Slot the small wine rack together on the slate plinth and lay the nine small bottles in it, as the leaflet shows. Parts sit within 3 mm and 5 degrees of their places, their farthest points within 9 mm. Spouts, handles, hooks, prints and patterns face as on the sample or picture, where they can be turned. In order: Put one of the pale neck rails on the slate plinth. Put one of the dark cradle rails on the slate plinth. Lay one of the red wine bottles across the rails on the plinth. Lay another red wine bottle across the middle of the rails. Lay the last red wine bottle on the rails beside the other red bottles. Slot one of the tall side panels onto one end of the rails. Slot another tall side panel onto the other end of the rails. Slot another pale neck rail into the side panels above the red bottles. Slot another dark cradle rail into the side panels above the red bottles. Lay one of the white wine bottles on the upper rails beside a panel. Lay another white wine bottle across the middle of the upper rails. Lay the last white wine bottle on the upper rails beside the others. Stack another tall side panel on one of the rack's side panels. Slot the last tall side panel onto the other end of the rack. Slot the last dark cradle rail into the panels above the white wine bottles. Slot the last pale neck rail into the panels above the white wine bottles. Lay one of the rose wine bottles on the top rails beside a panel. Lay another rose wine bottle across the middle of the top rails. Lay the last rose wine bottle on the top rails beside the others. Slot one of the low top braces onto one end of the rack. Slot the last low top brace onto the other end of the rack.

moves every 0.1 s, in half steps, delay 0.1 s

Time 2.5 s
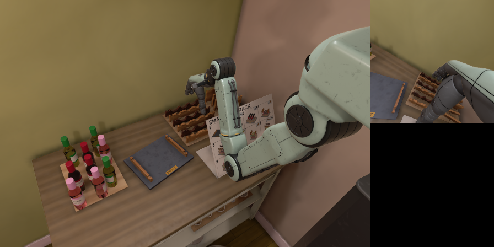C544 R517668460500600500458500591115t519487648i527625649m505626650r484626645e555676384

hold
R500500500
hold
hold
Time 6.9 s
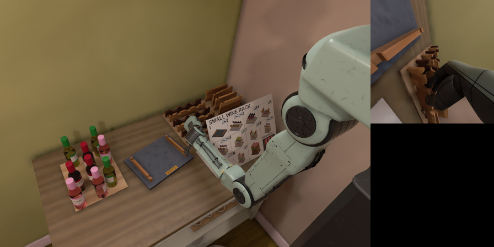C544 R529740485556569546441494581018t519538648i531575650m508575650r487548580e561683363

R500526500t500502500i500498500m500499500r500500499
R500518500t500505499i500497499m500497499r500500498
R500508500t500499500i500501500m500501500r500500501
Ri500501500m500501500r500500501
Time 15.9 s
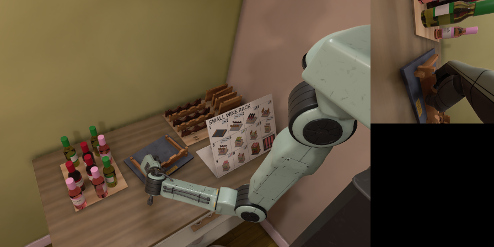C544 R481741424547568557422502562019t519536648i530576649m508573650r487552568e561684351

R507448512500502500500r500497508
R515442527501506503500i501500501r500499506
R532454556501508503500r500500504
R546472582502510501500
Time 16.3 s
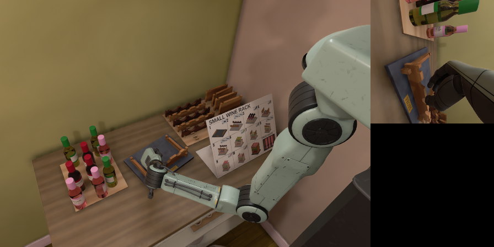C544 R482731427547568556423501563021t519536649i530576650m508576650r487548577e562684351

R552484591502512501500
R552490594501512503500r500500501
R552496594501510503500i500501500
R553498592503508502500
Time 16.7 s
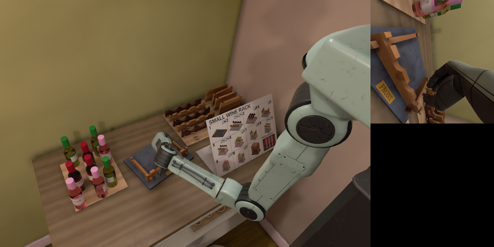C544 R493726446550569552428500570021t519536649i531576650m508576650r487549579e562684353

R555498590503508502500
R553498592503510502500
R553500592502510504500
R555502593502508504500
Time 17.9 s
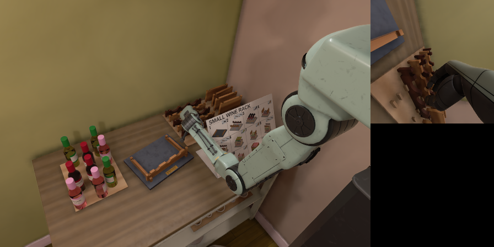C544 R523732495554572544442494581021t519536649i531577650m508576650r487549580e556680373

hold
hold
hold
hold
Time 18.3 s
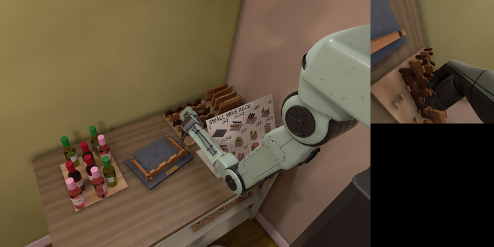C544 R523733495554572544442494581021t519536649i531577650m508576650r487549580e556680373

R499512497
R501524498
R500528500
R500528500t500502500i500497500m500498500
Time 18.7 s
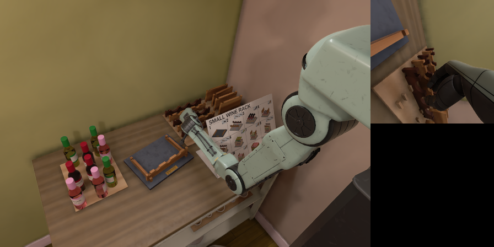C544 R523736495554572544442494581021t519536649i531577650m508576650r487549580e556680373

R500528500t500503499i500497499
R500528500t501508498i499495498m500496498r500500498
R500524500t500501500i500498500m500499500r500499500
R500518500t500503500i500498500m500498500r500500499
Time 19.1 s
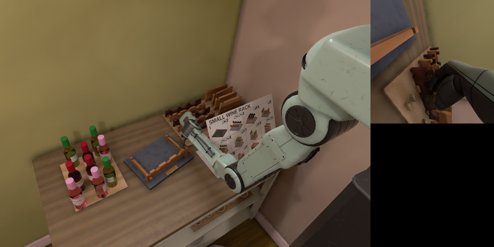C544 R523742495554572544442494581015t520540648i531573649m508574649r487549579e555680374

R500510500t500506498i500496499m500497499r500500497
Rt500498500i500501500m500501500r500500501
R501502498t500496501m500502501
Ri500501501
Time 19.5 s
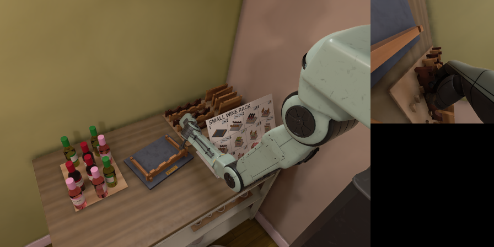C544 R523745495554572544442494581010t520542647i531571649m508572649r487548577e555679375

Ri500501500
Rt501509498i499496499m500496498r500500498
Rt502519494i499492497m500491496r500500496
Rt503524491i498488496m499488495
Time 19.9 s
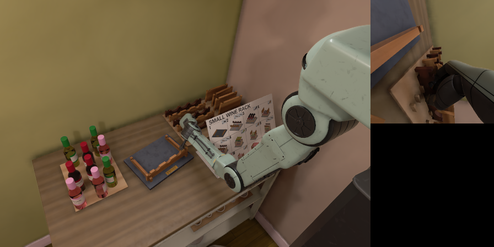C544 R523745495554572544442494581014t520540648i530572650m508573650r487548580e555679375

Rr500500496
R498498499t502519493r500500497
R498484499t501512496i500493498m500494498r500500497
R499466502t501511496r500501497
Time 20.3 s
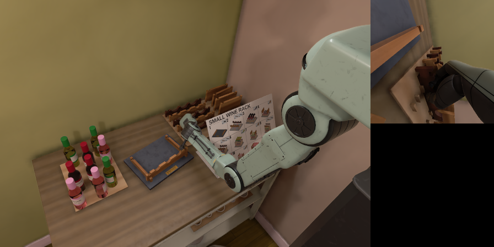C544 R523745494554572544442494581006t520545647i530570649m507570649r487548574e555679375

R499452502r500501497
R500446500r500501497
R500456500t501515495m500493497r500501497
R500470500t501517494i498492497m499492496
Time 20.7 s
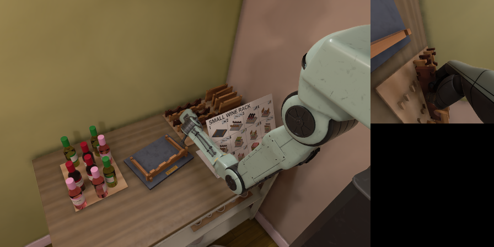C544 R523735495554572544441494581007t520544647i531570649m508570649r487549571e556680373

R500486500t502520493i498491497m499490496r500501498
R502494501t502519493i498490497r500502498
Rt502520493i499489497
R500500500m500490495
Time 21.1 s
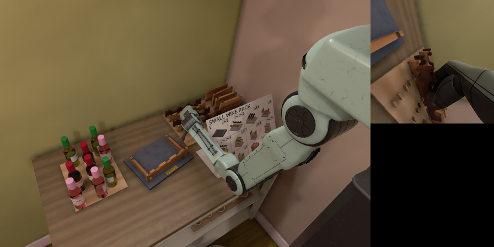C544 R523731495554572544442494581006t520545647i530570649m508570649r487551568e556680373

hold
hold
R492488494500498500500
R481476485500496500500
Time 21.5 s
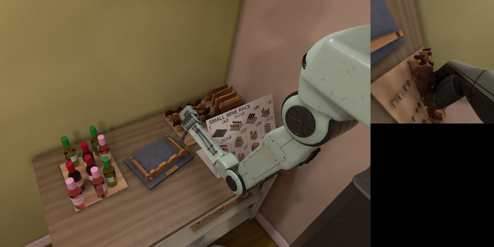C544 R523731495554572544442494581006t520544648i531569650m509570649r487552567e556680373

R458474469501496498500
R439478454501494498500
R426482445501492498500
R420488440501492498500
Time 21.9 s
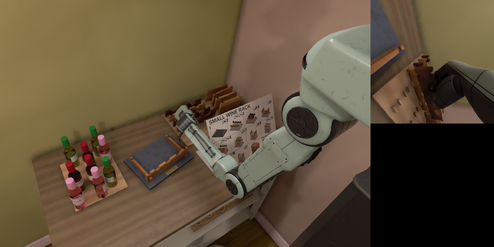C544 R514726488552571547438494579006t520544648i531569650m509570649r487552567e555681369

R416494438500494500500
R418496439500494500500
R417498441500492500500
R418500439500492500500
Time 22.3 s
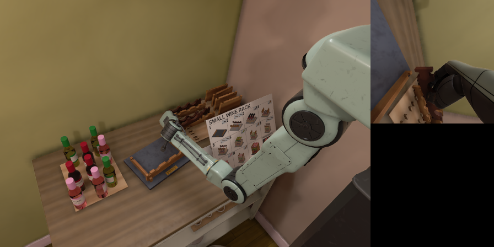C544 R496724475550570550434493575006t520544648i531569650m509570649r487552567e552681366

R418500439500494500500
R418502439500494500500
R418504439500492500500
R420508440500492500500
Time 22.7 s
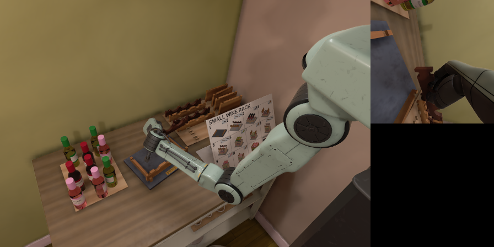C544 R477724461548570553430493571006t520544648i531569650m509570649r487552567e545680364

R427512448500492500500
R443520456500494500500
R463530472500496500500
R483534486498496499500
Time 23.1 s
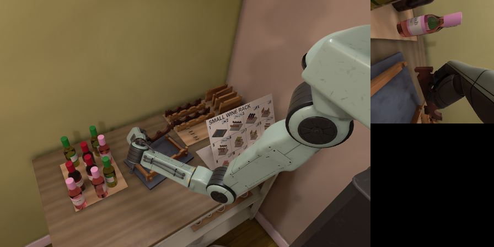C544 R461727449545569556426493567006t520544648i531569650m509570649r487552567e538678363

R493532495t502518493i498491496m499491496
R498526499t502519493i498490496
R500514500t502513495i498493497m499494497
hold
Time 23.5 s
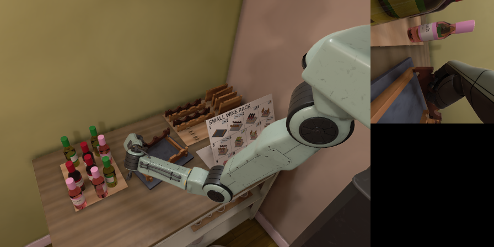C544 R458734448545569557425494566006t520544648i531569649m508570649r487552567e535677363

R500500500
hold
hold
hold
R502502501502502501500
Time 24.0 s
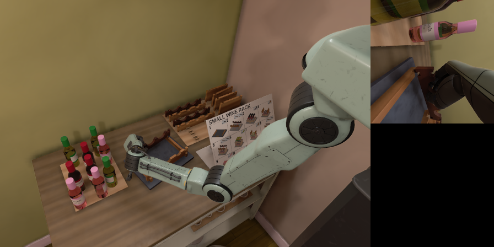C544 R458735447544569557425494566007t520544647i530569649m508570649r487552567e535677364

R502504501502506501500
R500506500
R499508502
R499508502
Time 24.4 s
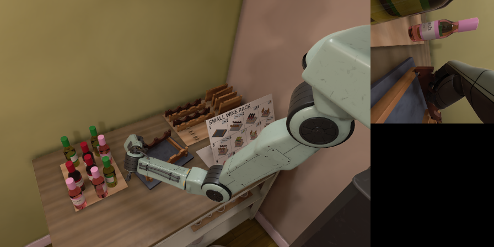C544 R459736448545569556427493568007t520544647i530569649m508570649r487552567e534676364

R500510500
R501508498
hold
hold
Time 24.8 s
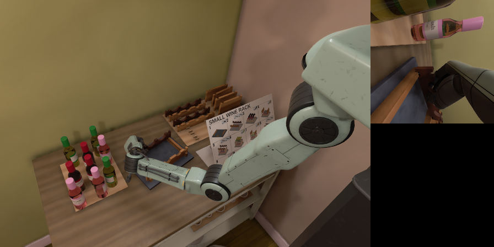C544 R458738448545569556427493568007t520544647i530569649m508570649r487552567e533676364

R500502500
R500504500
R500506500498500499500
R500508500
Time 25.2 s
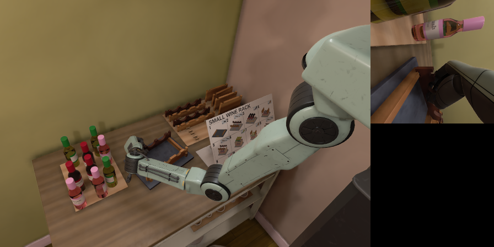C544 R459739448545569556427493568007t520544647i530569649m508570649r487552567e533676364

R500508500
R501508498
R500506500t501513496
R502506501
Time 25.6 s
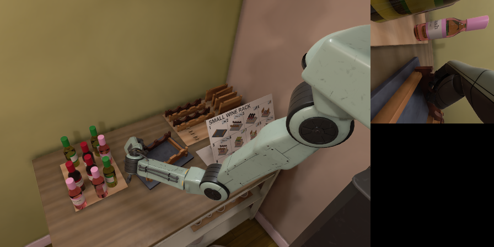C544 R458740448546569556427494568007t521544647i530570649m508570649r487552567e533676365

R503506499
R501506498t501515495m500493497
R499504497t501517495i499491497m499492497
R501504498t502519493i498489496m499490496
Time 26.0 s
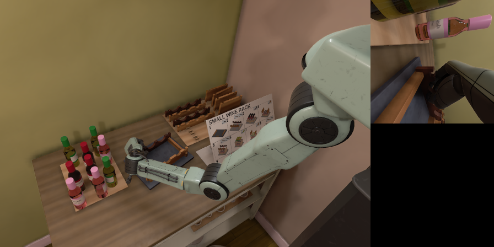C544 R458742448546569556427494568007t520544647i530570649m508570649r487552567e532675365

R501506498t502520492
Rm500489495
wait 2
R503504499t501510497i499494498m499495498
R503502499t499500500i500499500m499500500
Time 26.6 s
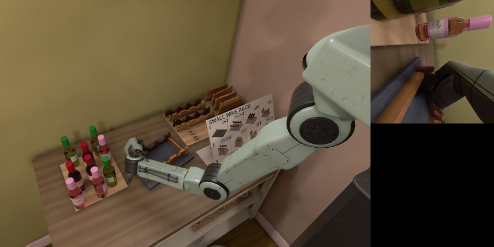C544 R458742448546569556427493568006t520545647i530570649m509570649r487552567e532675365

Rt500499500i500501500
Rm500501500
Rt500499500i500501500
Ri500501500m500501500
R500500500t500497500i500503500m500503500
hold
